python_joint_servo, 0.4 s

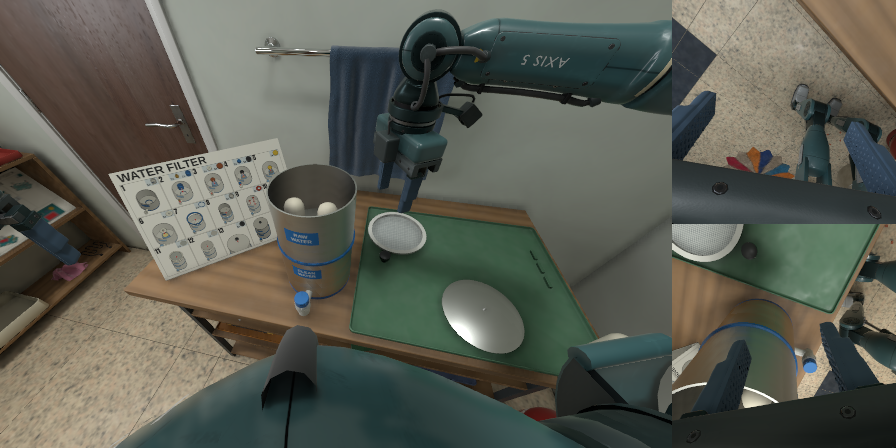R joints 115 42 -99 108 -71 91 141, 420 -160 316, 2 1 -100, -97 -23 -2, 60. L joints 100 84 -80 116 -81 107 -137, 350 398 304, 1 0 -100, 18 -98 0, 110. Torso joints 432. Base. Head -8 45. Camera 110 -12 563, 70 -10 -70, -14 -99 0
right.servo_j([2.010, 0.741, -1.732, 1.887, -1.235, 1.588, 2.461])
right.gripper.move(0.060)
left.servo_j([1.749, 1.473, -1.403, 2.017, -1.407, 1.869, -2.393])
left.gripper.move(0.110)
torso.move(0.432)
base.move(0.000, 0.000, 0.000)
head.move(-0.140, 0.779)

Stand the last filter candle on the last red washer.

right.servo_j([2.002, 1.118, -1.806, 2.099, -1.345, 1.603, 2.281])
left.servo_j([1.749, 1.473, -1.403, 2.018, -1.408, 1.869, -2.392])
head.move(-0.139, 0.780)
